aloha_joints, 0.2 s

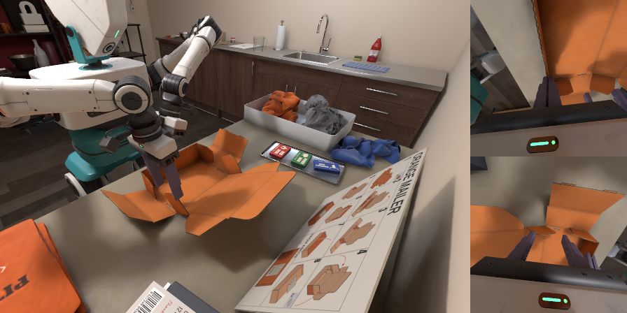R joints 117 26 -109 83 -64 81 -35, 515 -104 94, 5 10 -99, -100 5 -4, 71. L joints 131 21 -123 114 -49 39 -25, 378 -34 64, 2 -44 -90, 100 -4 5, 2. Torso joints 207. Base. Camera 904 -347 495, -48 67 -57, 81 59 2
[2.287, 0.371, -2.141, 1.985, -0.851, 0.683, -0.438, 0.02, 2.044, 0.447, -1.898, 1.449, -1.109, 1.413, -0.608, 0.55, 0.207, 0.000, 0.000, 0.000]

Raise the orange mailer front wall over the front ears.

[2.275, 0.360, -2.158, 1.985, -0.860, 0.660, -0.423, 0.00, 2.051, 0.477, -1.898, 1.532, -1.089, 1.417, -0.564, 0.54, 0.207, 0.000, 0.000, 0.000]
